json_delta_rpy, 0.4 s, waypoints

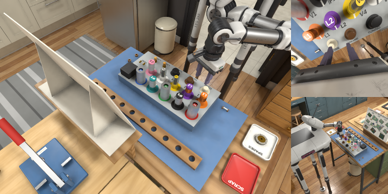R 561 123 982, 0 -1 -100, -28 -96 1, 44. Base. Camera 1123 299 1572, -45 -39 -80, -66 75 0

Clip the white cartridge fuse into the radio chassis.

{"arm": {"position": {"x": -2.6, "y": 97.4, "z": -9.4}, "rotation": {"roll": 0.2, "pitch": 0.0, "yaw": 10.8}}, "base": {"forward": -0.1, "left": -0.2, "turn_left": 0.0}}
